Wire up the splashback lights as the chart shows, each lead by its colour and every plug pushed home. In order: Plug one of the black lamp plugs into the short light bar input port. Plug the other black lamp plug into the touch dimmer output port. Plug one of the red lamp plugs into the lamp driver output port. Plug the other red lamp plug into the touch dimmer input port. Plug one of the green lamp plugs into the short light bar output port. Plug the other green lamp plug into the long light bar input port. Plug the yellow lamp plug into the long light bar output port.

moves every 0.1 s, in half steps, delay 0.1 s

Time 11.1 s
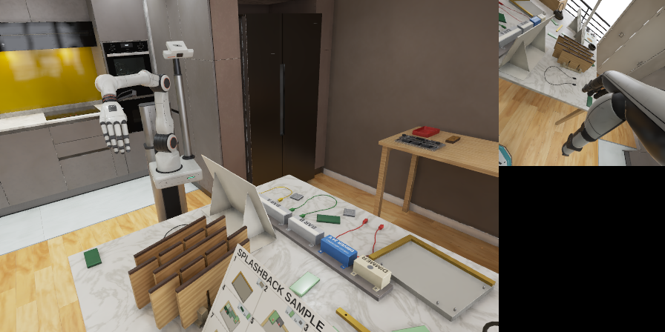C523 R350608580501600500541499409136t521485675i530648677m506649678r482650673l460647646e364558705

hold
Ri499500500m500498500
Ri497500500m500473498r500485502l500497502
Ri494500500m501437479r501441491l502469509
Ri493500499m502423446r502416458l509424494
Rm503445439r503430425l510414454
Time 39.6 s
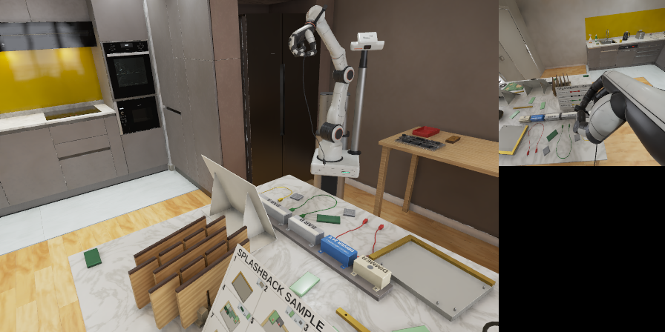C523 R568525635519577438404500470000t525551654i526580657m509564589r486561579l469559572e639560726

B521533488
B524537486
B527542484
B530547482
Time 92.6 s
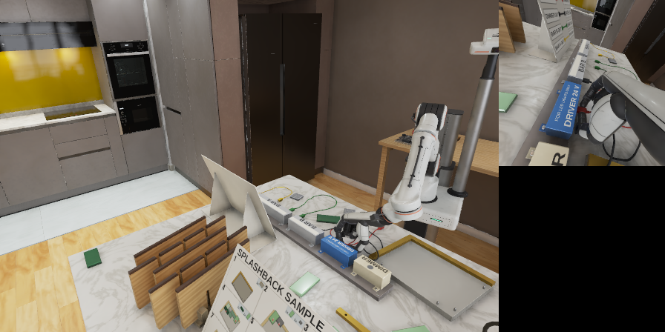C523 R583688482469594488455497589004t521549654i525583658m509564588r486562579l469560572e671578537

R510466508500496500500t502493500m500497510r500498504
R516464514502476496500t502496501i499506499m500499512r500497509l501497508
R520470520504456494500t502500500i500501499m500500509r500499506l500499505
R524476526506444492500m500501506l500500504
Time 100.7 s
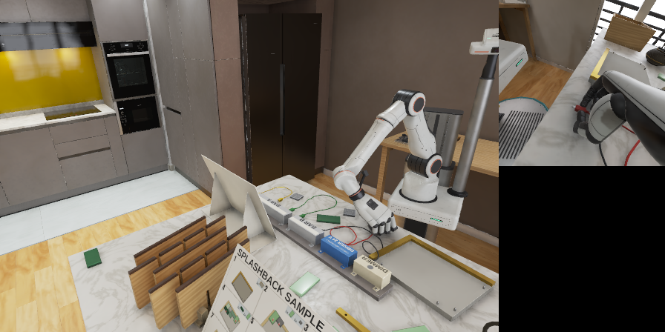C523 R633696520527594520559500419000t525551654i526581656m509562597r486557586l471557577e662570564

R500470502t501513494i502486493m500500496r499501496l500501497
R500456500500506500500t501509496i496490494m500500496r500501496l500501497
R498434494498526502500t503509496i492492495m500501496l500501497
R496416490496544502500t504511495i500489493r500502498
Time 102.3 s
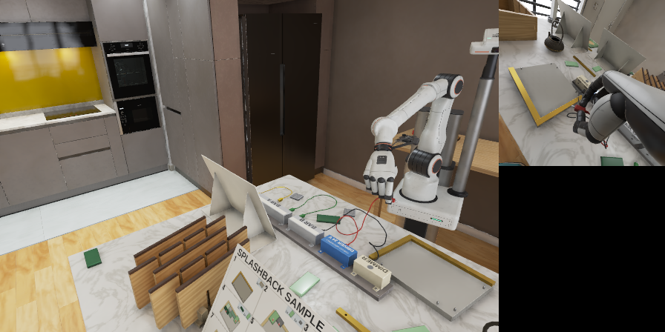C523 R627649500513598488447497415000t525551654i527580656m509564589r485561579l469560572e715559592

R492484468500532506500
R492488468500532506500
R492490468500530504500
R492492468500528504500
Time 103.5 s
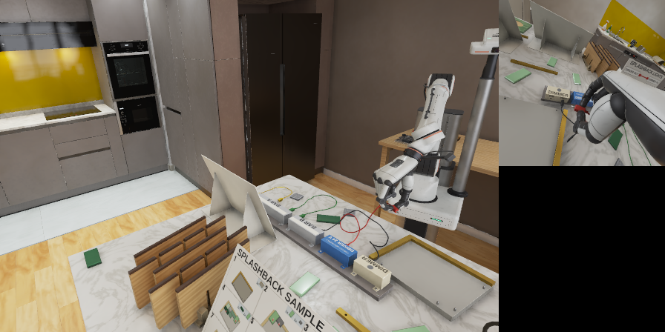C523 R620645477497598483403493479000t525551654i527580656m509564589r485561579l469560572e703558585

R486538448492556504500
R488546450492556504500
R490554456490556506500
R492562462490556506500
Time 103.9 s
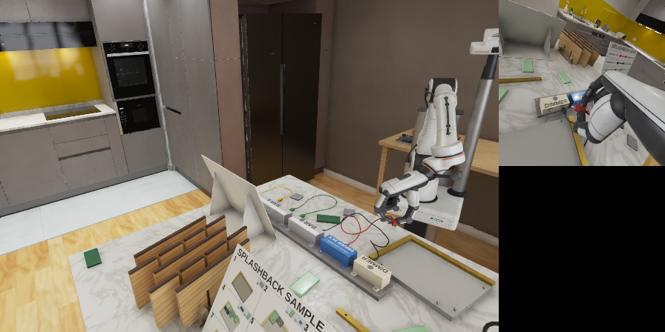C523 R616651466488597480402491516000t525551654i527580656m509564589r485561579l469560572e695560566

R492570464492556506500
R492572466494554508500
R494576466494554508500
R494580468496552508500
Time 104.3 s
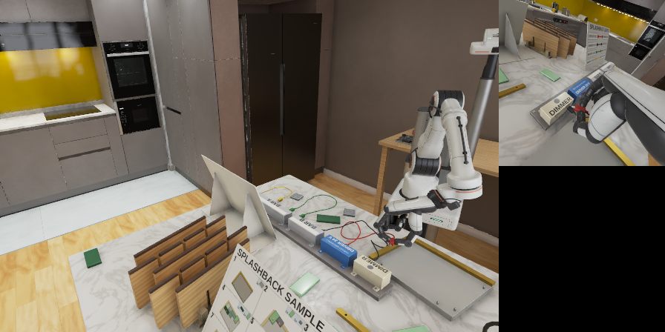C523 R613667457474595483421489560000t525551654i527580656m509564589r485561579l469560572e689569542

R494576476498544506500
R498568488498534502500
R498546496498518500500
R498526502t505521489
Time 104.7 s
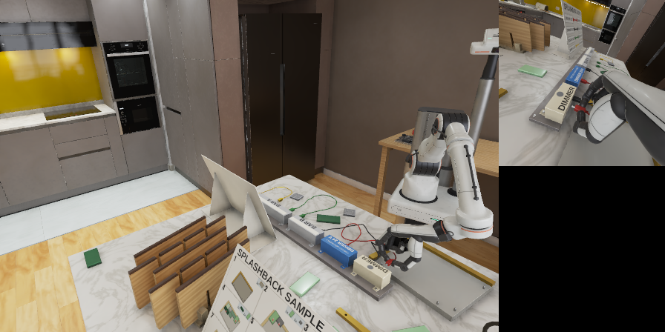C523 R612683451465593492446487583000t525551654i527580656m509564589r485561579l469560572e683585522

R500510504498500500500
Rt505518491i502483490r500501499
Rt504513493i501488493m500501498r500502498l500500499
Rt503509496i500492496
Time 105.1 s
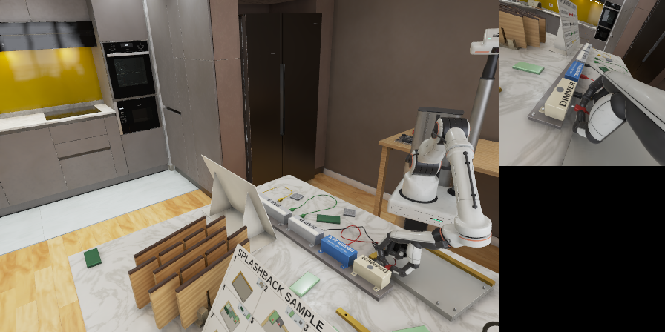C523 R612687451464593492449487585000t526551654i527580656m509564589r485561579l469560572e683588520

Rm500500499r500501500
Rm500499501r500500501l501500501
hold
hold
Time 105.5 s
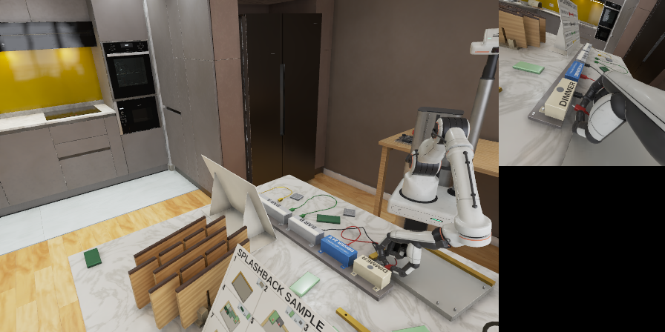C523 R612687451465593492449488585000t527550654i526580656m509564588r486562579l468560571e683588520

hold
hold
hold
R498498504
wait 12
Rt501510496m500500501r500499500
R500498502
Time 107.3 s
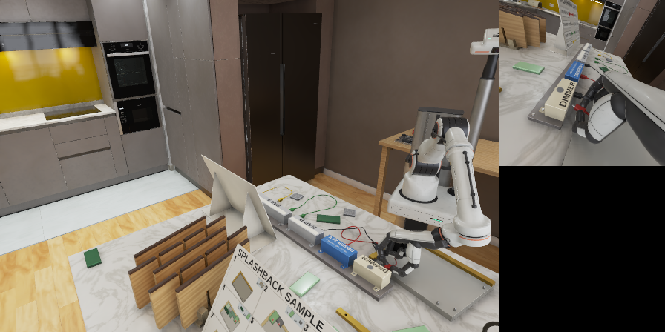C523 R612687452465593492448488585000t527550654i526580656m509564588r486562579l468560572e683587520

hold
hold
hold
hold
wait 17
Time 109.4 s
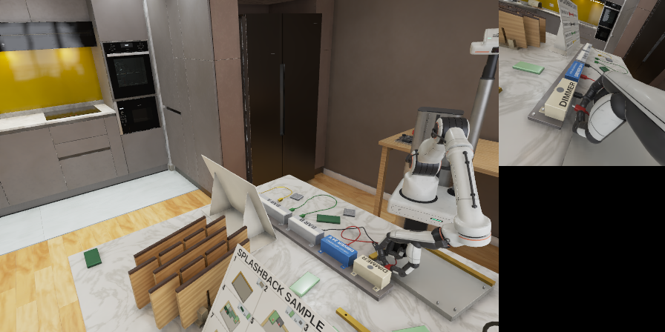C523 R612687451465593492448488585000t526550654i526580656m509564589r486561579l468560572e683587520

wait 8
R498502502504490500500t501509496
R498506500506480500500
R498506500506476498500t501511495i502490495
R498504502506478500500t501513494i502488494
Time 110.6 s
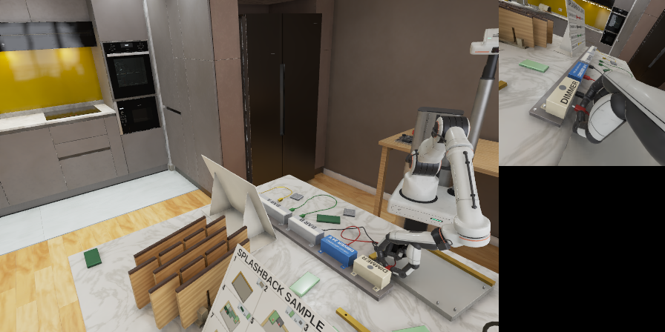C523 R611688451465593492442486580000t526550654i526580656m509564589r486561579l468560572e683587521

R496504502504486500500t502515492i503486492
R498506500t502517491i503484491
hold
Rt501512494i502489494m500501499r499501499l500500499
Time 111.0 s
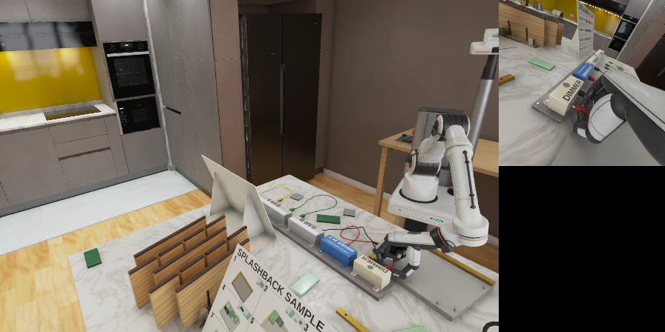C523 R611690451467594491434483573000t525551654i526580656m509564589r486561579l468560572e684585522

R498498502t501509496i501491496
R496498500l501500500
R494498500i502491496m500499500
R494498500
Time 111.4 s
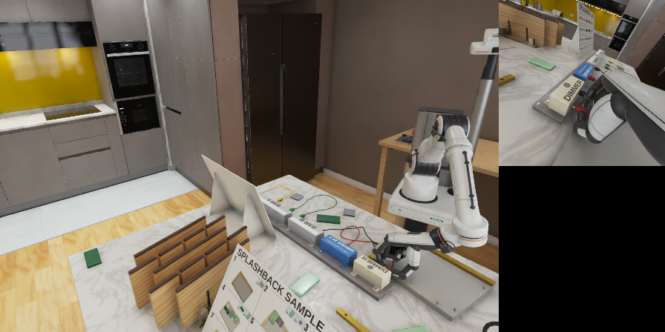C523 R610690451467594491434484574001t525550654i526580657m509565588r485562578l468560571e683586522

R496498498
R496498498
R494498496498504502500t503511495i502489494m500500501r500499501
R494498496498508502500t503514494i502487493l501500501
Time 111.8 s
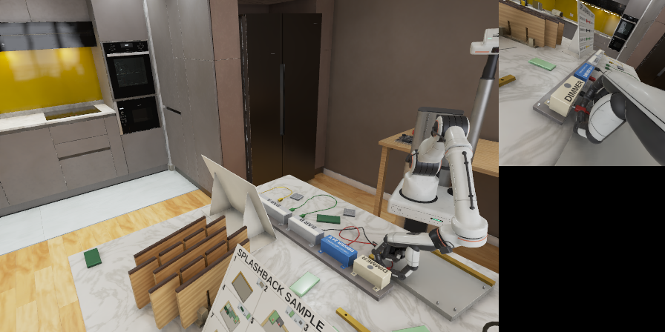C523 R610690450467594491435484574000t524551654i526580657m509564588r485562579l468560571e683586521

R494498494500510500500t504516492i503485491
R492498494500510500500t504518491i503483490
R490498494498508502500t505520490i503480488
R492498492498508502500t506520490i503479488
